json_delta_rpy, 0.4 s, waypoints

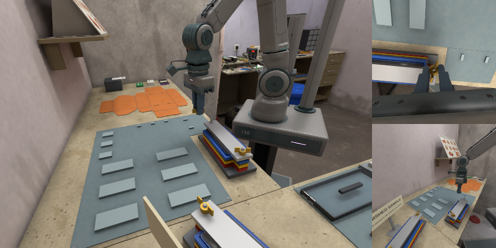R 367 -202 123, 0 0 -100, -54 -84 0, 16. Base. Camera 879 37 371, -77 -43 -47, -47 88 -4

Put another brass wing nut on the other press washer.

{"arm": {"position": {"x": -24.1, "y": 23.6, "z": -1.7}, "rotation": {"roll": 0.0, "pitch": -0.2, "yaw": 4.9}, "grip": 0.00}}
